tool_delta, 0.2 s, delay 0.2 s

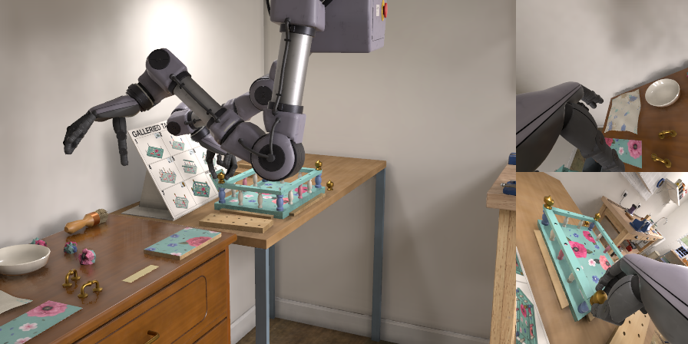R -121 493 2058, 0 100 0, 100 0 10, 22, tips 15 28 124, 22 64 126, 5 64 126, -12 43 56, -28 40 50. L -346 289 1404, -21 93 -29, 96 26 13, 96, tips 15 12 123, 26 -105 124, 5 -106 125, -16 -106 122, -40 -102 103. Base. Camera 604, 0 23 97, 100 1 0

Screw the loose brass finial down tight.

R500499500500500462508t500496500i500504500m500505500r500500500l500500500 L500500500 B500500500
